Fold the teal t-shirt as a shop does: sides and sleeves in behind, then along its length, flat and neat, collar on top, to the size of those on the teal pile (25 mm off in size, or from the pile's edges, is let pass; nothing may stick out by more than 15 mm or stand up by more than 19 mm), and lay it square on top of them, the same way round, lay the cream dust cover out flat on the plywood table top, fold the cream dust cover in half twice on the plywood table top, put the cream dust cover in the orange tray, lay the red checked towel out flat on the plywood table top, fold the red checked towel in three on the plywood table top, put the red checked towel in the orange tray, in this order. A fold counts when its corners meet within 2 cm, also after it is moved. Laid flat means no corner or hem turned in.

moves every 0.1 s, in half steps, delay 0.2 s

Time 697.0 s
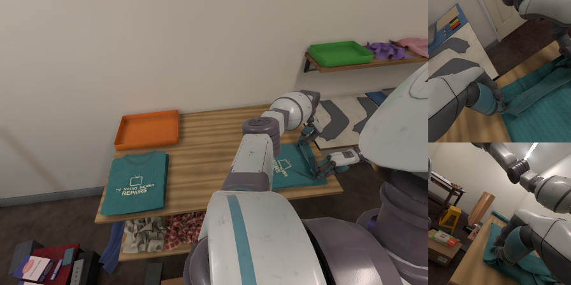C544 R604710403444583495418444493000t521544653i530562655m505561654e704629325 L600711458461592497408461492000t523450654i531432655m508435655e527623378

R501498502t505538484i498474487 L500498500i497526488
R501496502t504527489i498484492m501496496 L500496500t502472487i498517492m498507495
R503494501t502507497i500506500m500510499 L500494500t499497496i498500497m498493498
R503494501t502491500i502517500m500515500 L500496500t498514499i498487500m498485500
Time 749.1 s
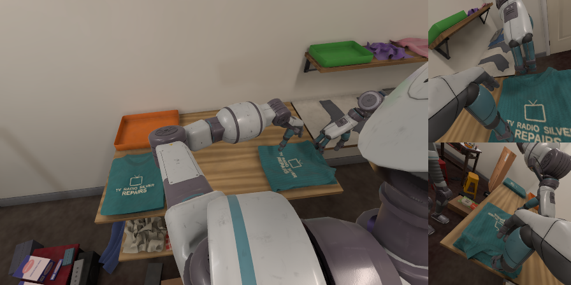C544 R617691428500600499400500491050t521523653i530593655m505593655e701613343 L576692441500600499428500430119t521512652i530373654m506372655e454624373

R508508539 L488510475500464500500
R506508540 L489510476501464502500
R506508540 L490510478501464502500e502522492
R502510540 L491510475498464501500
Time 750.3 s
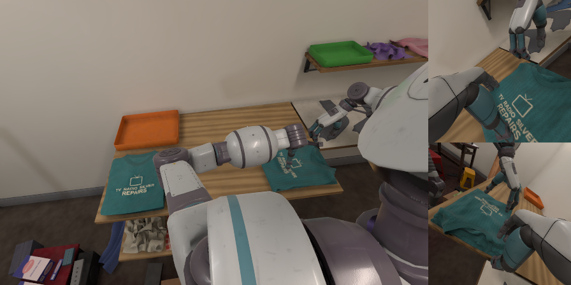C544 R619698453500600500400500491050t521523653i530593655m505593655e685620358 L570700426501600500497500400119t521512652i530372654m506372655e457641365

R499526503 L501542497498486501500e518524492
R500524500 L500540500e511516491
R500520500 L500532500e505512493
L500522500e503508496
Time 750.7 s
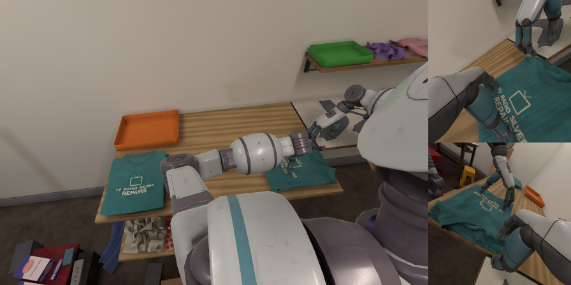C544 R619703454500600500400500491050t521523653i530593655m505593655e683622360 L570708425500600500509500400119t521512652i530372654m506372655e461646364

hold
hold
R500500500
hold
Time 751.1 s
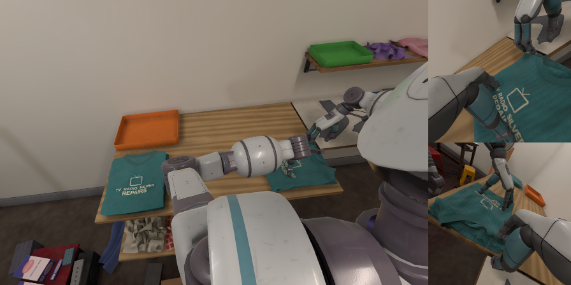C544 R619705454500600500400500491050t521523653i530593655m505593655e683623360 L570711425500600500508500400119t521512652i530372654m506372655e461647363

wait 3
Lt501500500
hold
L500502500
hold
L500504500
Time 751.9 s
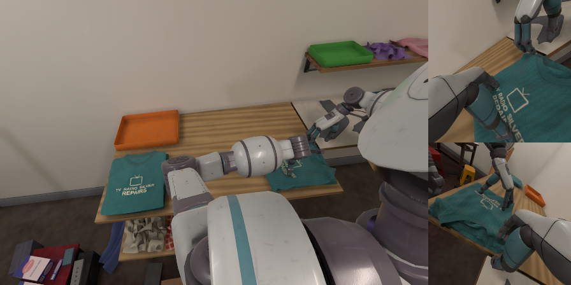C544 R619705454500600500400500491050t521523653i530593655m505593655e683623360 L570711425500600500508500400119t522512652i530372654m506372655e461647363

L500504500
hold
L500504500t499500500
hold
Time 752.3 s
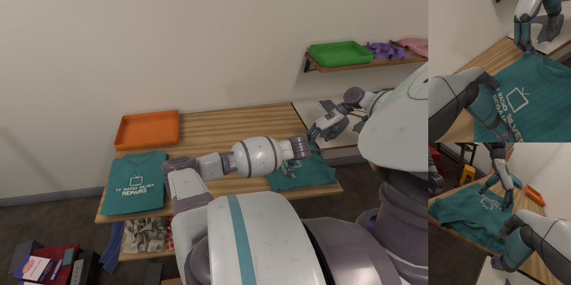C544 R619705454500600500400500491050t521523653i530593655m505593655e683623360 L570711425500600500508500400119t522512652i530372654m506372655e461648363

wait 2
L500502500
hold
L500504500
hold
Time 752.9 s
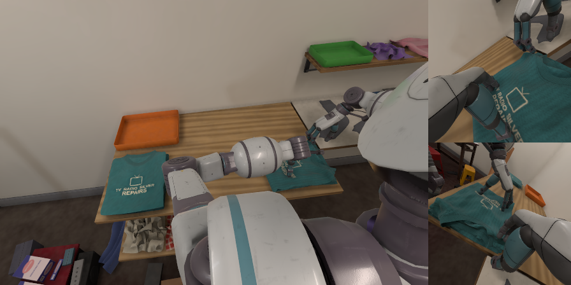C544 R619705454500600500400500491050t521523653i530593655m505593655e683623360 L570712425500600500508500400119t521512652i530372654m506372655e461648363

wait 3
Lt501500500
hold
hold
R500504500 Lm500499500
R503506501
R503510501 L500502500
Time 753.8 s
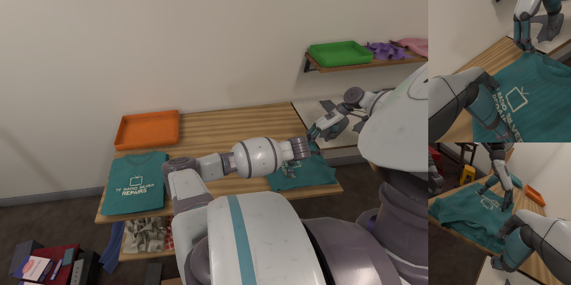C544 R619705454500600500400500491050t521523653i530593655m505593655e683623360 L570712425500600500508500400119t522512652i530372654m506372655e461648363

R505512502 Lt500500499
R505516502 L500504500
R505516502 Lt499500499
R505516502 Lt499499500
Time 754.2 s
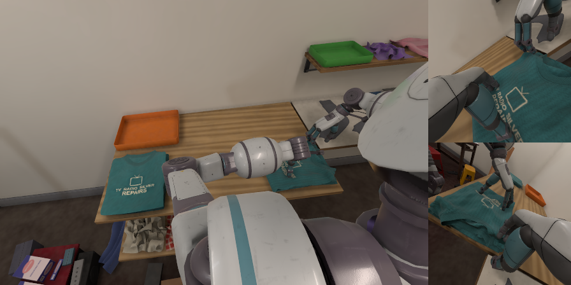C544 R620707454500600500400500491050t521523653i530593655m505593655e682624360 L570712425500600500508500400119t522512652i530372654m506371655e461648363

R505516502 L500502500t500498500
R504516503 L500504500t501496501
R503512501 Lt501495501
R503510501
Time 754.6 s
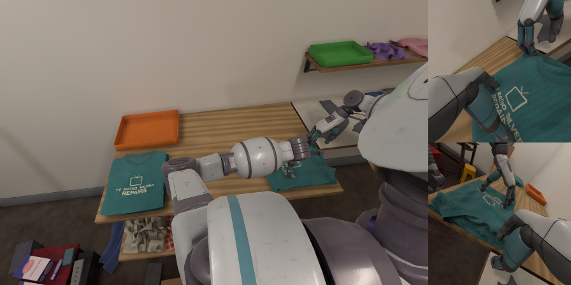C544 R621711455500600500400500491050t521523653i530593655m505593655e681625360 L570713425500600500508500400119t521511651i530372654m506371655e461648363

R503506501
Lt500498501m499500500
Rm501500500
Li500501500
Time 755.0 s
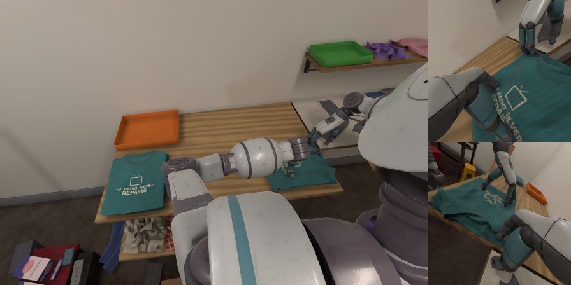C544 R622712455500600500400500491050t521523653i530593655m505593655e681626360 L570713425500600500508500400116t522508652i530372654m506371654e461648363

Lt500499500m500501500
hold
hold
hold
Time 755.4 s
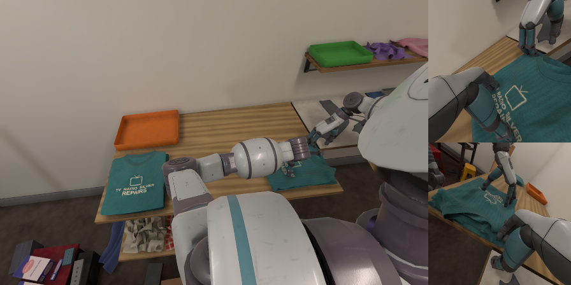C544 R622712455500600500400500491050t521523653i530593655m506593655e681626360 L570713425500600500508500400115t522507653i530372654m505372654e461648363

L500502500500498500500
hold
L500502500500500500500
L500502500i500501500m501500500
R501502502m499500500 Lt501499500i500503500
R505502502 Li500504501
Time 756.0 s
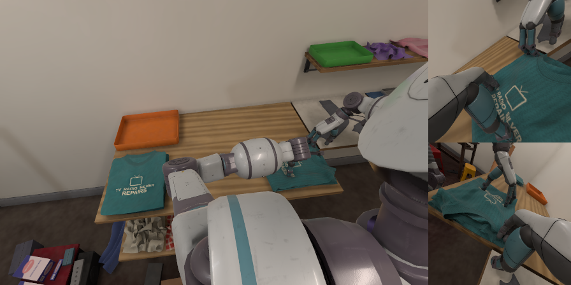C544 R622712455500600500400500491050t521523653i530593655m506593655e681626360 L570713425500600500509500400115t522508652i530372654m506372654e461648363

R509502500 Li500505501
R512500500 Li500505502
R510500501 Li500506502
R511502503 Li500506501
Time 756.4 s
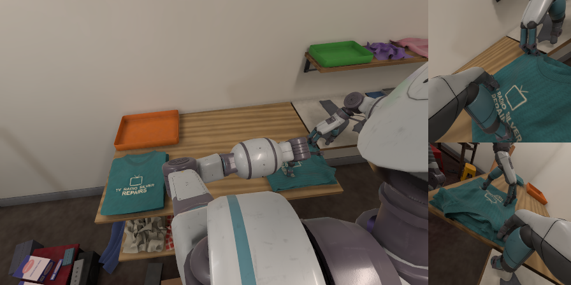C544 R623712455500600500400500491050t521523653i530593655m505593655e681626360 L570713425500600500509500400113t522507652i530377655m506372654e461649363

R511502503m501500500 Li500506501m499500500
R510502501
R510500501 Li500503501
R512500500 Li500503501
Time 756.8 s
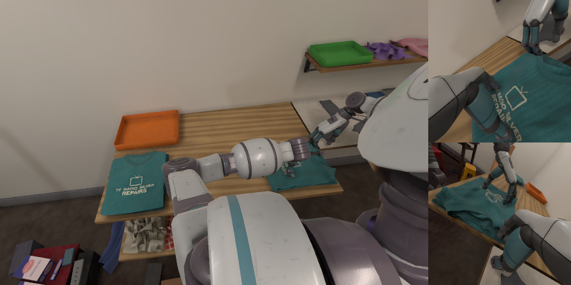C544 R625712455500600500400500491050t521523653i530593655m506593655e681626360 L570713425500600500509500400111t522507652i530382656m506372654e461649363

R512500500
R510502501
R510502501
R510502501 Lt500499500
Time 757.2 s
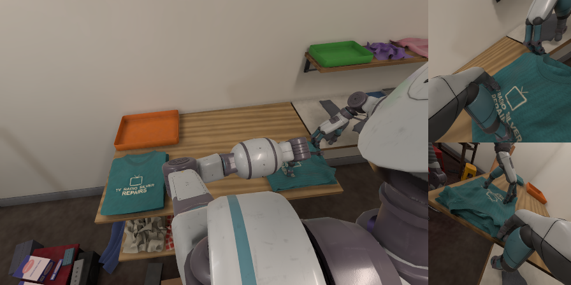C544 R627713455500600500400500491050t521523653i530593655m506593655e681626359 L570713425500600501509501400110t522508652i530383657m506372654e461648363

R510500501 Li500502500
R507500501 Li500501500
hold
R501500502
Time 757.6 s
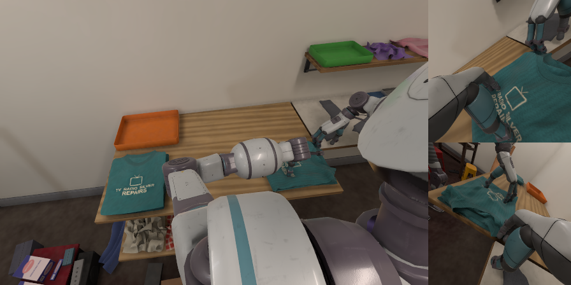C544 R629713455500600500400500491050t521523653i530593655m506593655e682626359 L570713425500600501509501400110t522507652i530383656m506372654e461649363

Li500501500
hold
Lm500500501
hold
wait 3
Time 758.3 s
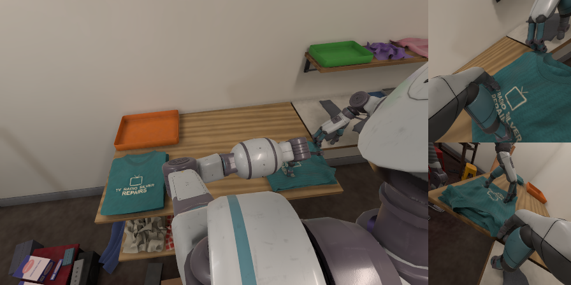C544 R629713456500600500400500491050t521523653i530593655m506593655e681626359 L570713425500600501509501400109t522507652i529383656m506372655e461649363

Li500502500
hold
Lm501500499
Li500503501
Li500504501
hold
hold
Lm499499500
Li500502500
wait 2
Li500502501
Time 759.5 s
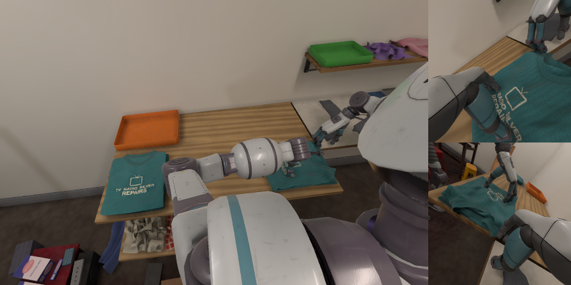C544 R629713456500600500400500491050t521523653i530593655m506593655e681626359 L570713425500600501509501400109t522507652i529385656m506372654e461649363

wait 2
Li500501500m500500501
Li500500499
Li500499500
Li500499500
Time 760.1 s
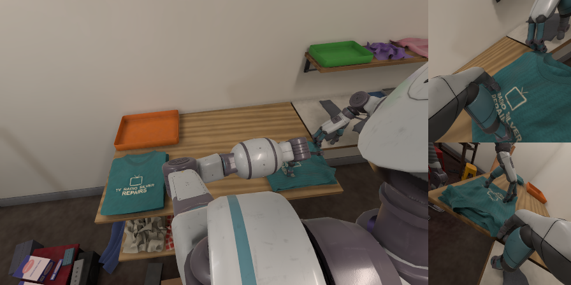C544 R629713456500600500400500491050t521523653i530593655m506593655e681626359 L570713425500600501509501400109t522507652i529385657m506372655e461649363

hold
Li500499500
hold
Li500499499m500500499
Li500498499
Li500497499
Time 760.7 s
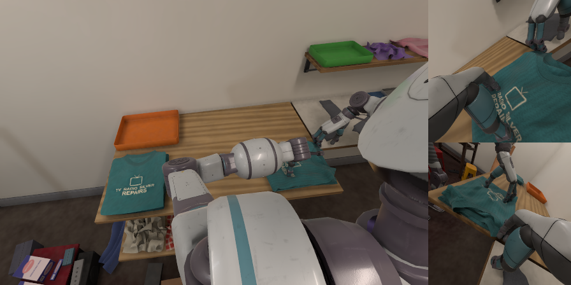C544 R629713456500600500400500491050t521523653i530593655m506593655e681626359 L570713425500600501509501400109t522507652i529384657m506371655e461649363

Li500498500
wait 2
Lm500501501
R500498500 Li501500500
R503488498e510486497 Li501500500
R509474495 Li500500499
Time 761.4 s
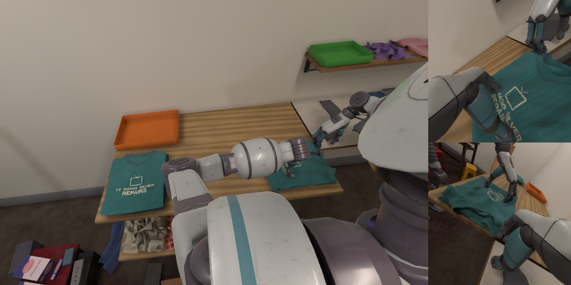C544 R629713456500600500400500491050t521523653i530593655m506593655e682626359 L570713425500600500509500400110t522507652i529382656m506371654e461649363

R511466491 Li500499500
R511466482
R507476468 Li500501501
R504486454 Li500501500
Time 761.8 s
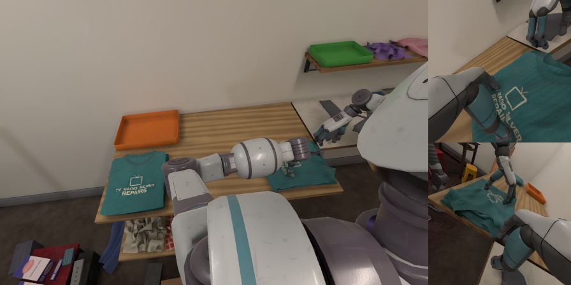C544 R631707454500600500400500491050t521523653i530593655m506593655e686622357 L570713425500600501509501400110t522507652i530382656m506372655e461649363

R504494438 Lt501500500
R506494428e552482446 Lm500501500
R507496418e554478440
R507494414e552476437
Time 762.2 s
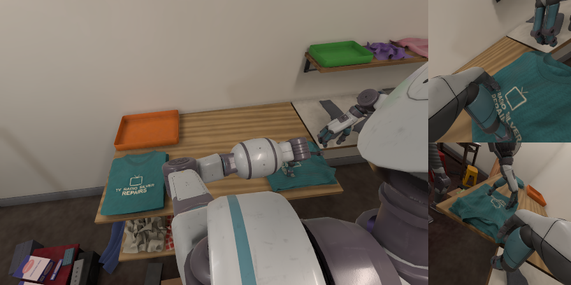C544 R632704444501600500400501491050t521523653i530593655m506593655e695620348 L570713425500600501509500400110t522507652i530382656m506372655e461649363

R505496410e550476433 Lt501500500
R505498410e546476435
R502500414e542478440 Lm500500499
R502500421499500503500e536478445 Lt501500500
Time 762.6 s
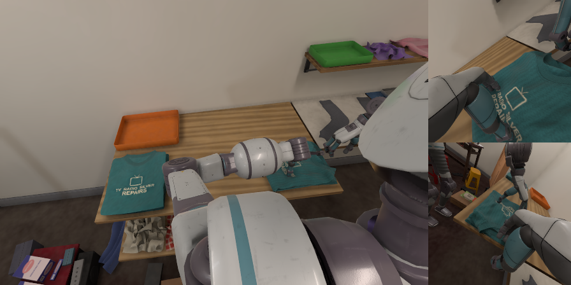C544 R633703427501600501400501491050t521523653i530593655m506593655e705615335 L570713425500600501509501400110t523507652i530382656m506372655e461648362

R495500430e527480455 Lt502500500
R487500441 Li500501500
R472502449
R463506459 Li499501500m500500501
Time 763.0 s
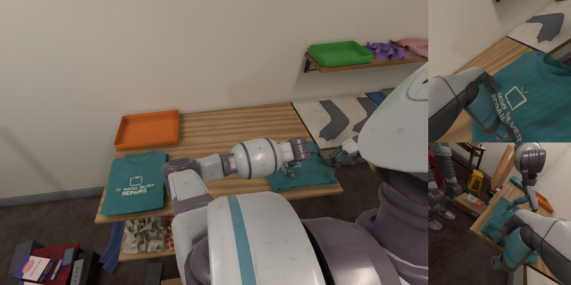C544 R633703411500600501400500492050t521523653i530593655m506593655e711610325 L570713425500600501509501400110t523507652i530382656m506372654e461648362

R464504472 Li499502501
R474504482
Lt502500500
R496500497 Li500502500
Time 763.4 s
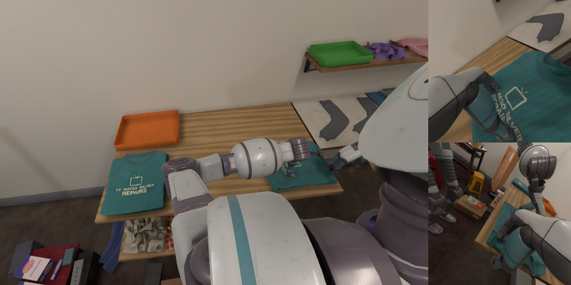C544 R626704404500600501400500492050t521523653i530593655m506593655e712610323 L570713425500600500509500400110t524507652i529383656m506371654e461648362

Li500501500
Li500500499
Lt501499500
Li501499500
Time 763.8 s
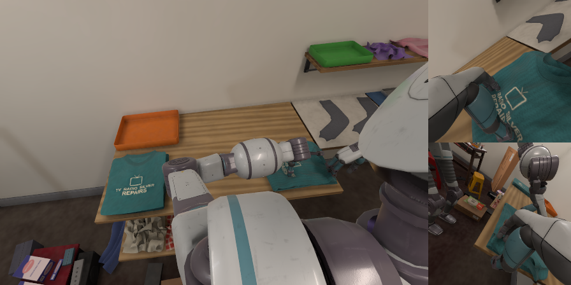C544 R625704403500600501400500492050t521523653i530593655m506593655e712610323 L570713425500600501509501400110t525507652i529383656m506372654e461648362

Li501501501
hold
R500502500 Lm501501500
R500504500
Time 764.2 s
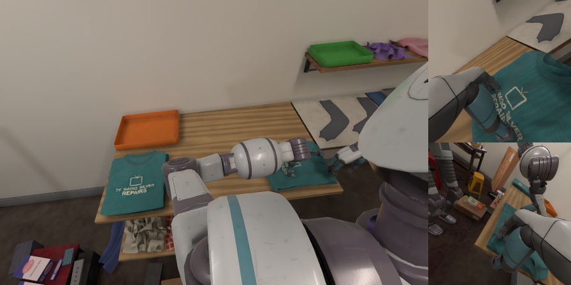C544 R625704403500600501400500492050t521523653i530593655m506593655e712610323 L570713425500600501509501400109t525507652i530383657m506372654e461648362

R500506500 Li500500499
R500510500 Li500499500
R500514500 Li500499500
R500518500 Lm500500501
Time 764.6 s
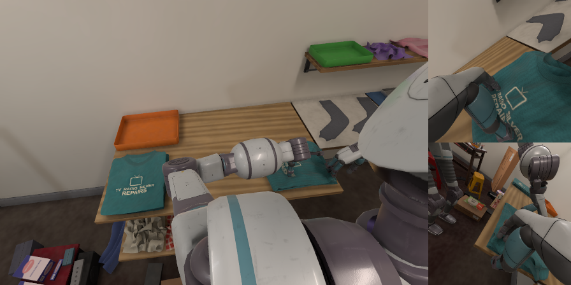C544 R625705403500600500400500492050t521523653i530593655m506593655e712611323 L570713425500600501509501400109t525507652i530382656m506372654e461648362

R501520502
R501520502 Li500499499m499500500
R501520502
R501518502 Li499498500
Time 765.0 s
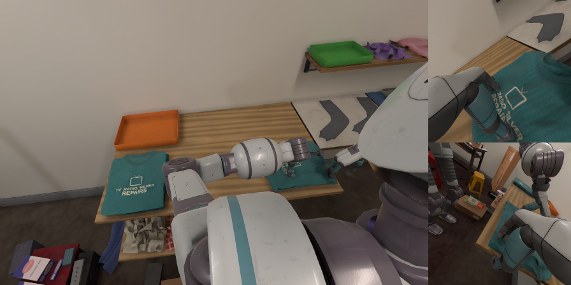C544 R625709403500600500400500492050t521523653i530593655m506593655e711613324 L570713425500600501509501400109t525507652i530382656m506372655e461648362

R500518500 Li499499500
R500514500i500500499 Lm500501500
R500510500497500499500
Rm499501500
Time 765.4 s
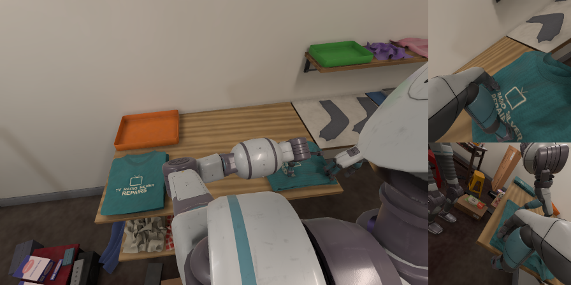C544 R625712403500600500400500492049t521523653i530593655m506593654e711614324 L570713425500600501509501400110t525507652i529381656m506371654e461648362

R500504500
Li501500500
hold
Li501501500
Ri500500501
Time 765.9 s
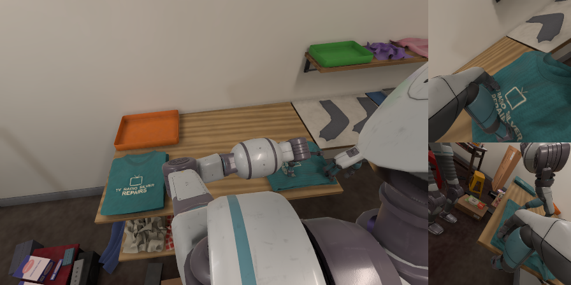C544 R625712403500600499400500492050t521523653i530593654m505593654e710614325 L570713425500600501509501400110t525507652i530381656m506372654e461648362

hold
Li500502501
Rm501502501
Ri500501500 Li500503501
hold
R503502501 Li500501500
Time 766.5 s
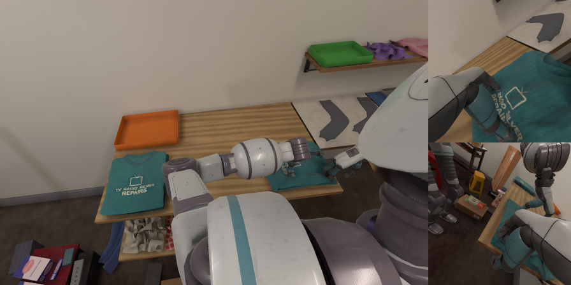C544 R625712403500600499400500492050t521523653i530593655m506593655e710614325 L570713425500600501509501400109t525507652i530382657m506372654e461648362

R507502501
R510502501
R512502500 Li499500500
R512502500m499500500
R513502502
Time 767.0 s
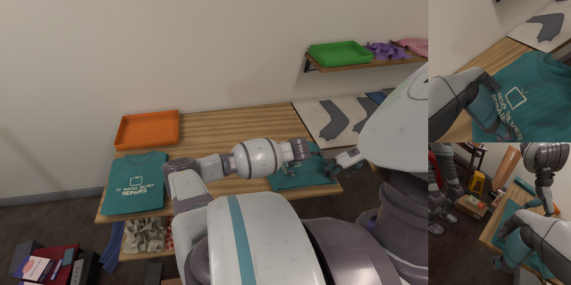C544 R627712403500600499400500492051t521523653i530594655m506594655e711614324 L570713425500600501509501400109t525507652i530382656m506372654e461648362

R513502502502500499500i500499499m499499500
R513502502m500499500 Li501500500
R512502500 Lm500500501
R513502502m500498500e503492501
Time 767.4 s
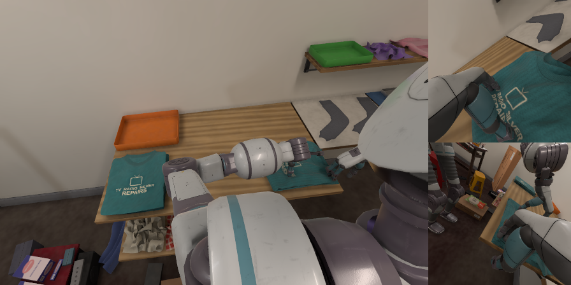C544 R629713403500600500400500492051t521523653i530594654m505595655e711614323 L570713425500600501509501400110t525507652i529382656m506372654e461648362

R514502501
R514502501
R512502500
R512504500i501499500m501498499 Li500499500
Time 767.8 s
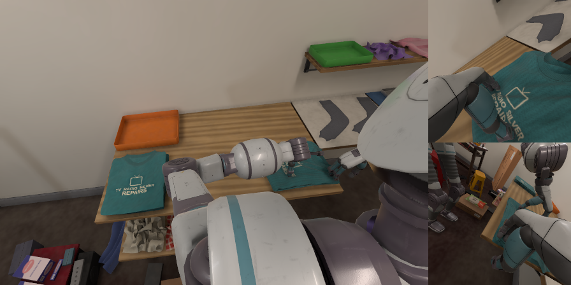C544 R631713403500600500400500492051t521523653i530594654m505594655e712612323 L570713425500600501509501400110t526507652i530381656m506371655e461649363

R510504501i501498501 Lm500500499
hold
R503502501m500497499 Lt499499500
Ri499499500
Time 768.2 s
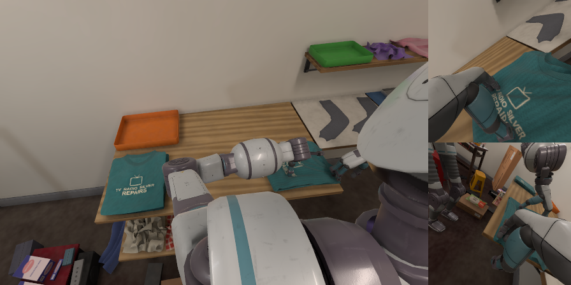C544 R633713403500600500400500492051t521523653i531594655m506594655e712612322 L570713425500600501509501400110t526507652i530381656m506371655e461649363

Ri499499500 Li500499499m500501500
Lt498500500
Rm500497500 Li500498499
hold
Ri500499499 Li499500500
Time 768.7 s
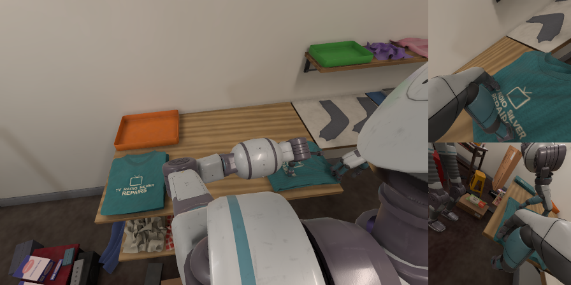C544 R633713403500600500400500492050t521523653i530593655m506594654e712612322 L570713425500600500509500400110t526506652i530380656m506372654e461649363

Li500501501m500501501
Lt498499501i500502501
R501500502 Li500502501
R505492504 Li500502500
R508480507 Lt499501499i500501500
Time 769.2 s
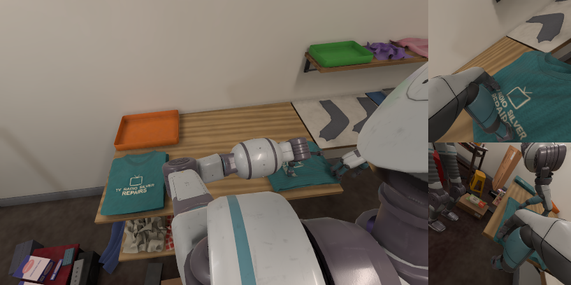C544 R633713403500600500400500492049t521523653i530593654m506593654e712612322 L570713425500600501509501400109t524506653i529381656m506372655e461649363

R511468512
R509464520i500501500m501500500
R505468529498500505500m500502500 Lt500499501
R501478538498500508500 Lt500499501
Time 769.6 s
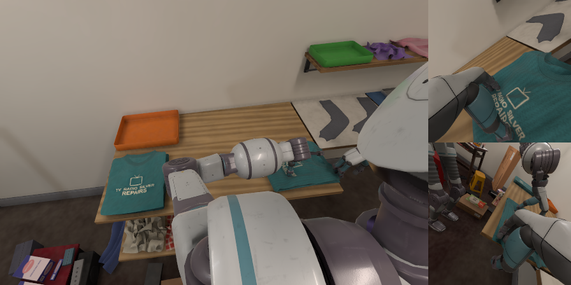C544 R635707406500600500400500492048t521523653i530592654m506591654e713610322 L570713425500600501509501400110t523507652i529382656m506372655e461649363

R497484548498500513500
R492486555498500513500 Lt500501500
R489492554500500512500e478518538 Lt500501499m500500499
R485494552500500509500e476516539
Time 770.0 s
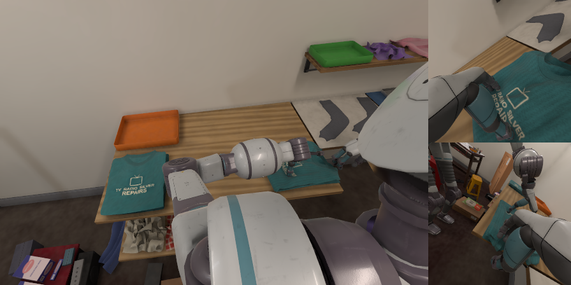C544 R635703415492600499401492492050t521523653i530593654m506593654e710613327 L570713425500600501509501400109t523506653i529382656m506372655e461649363

R490498543499500507500
R491500528 Lt501499500
R496502514
Lm500500501
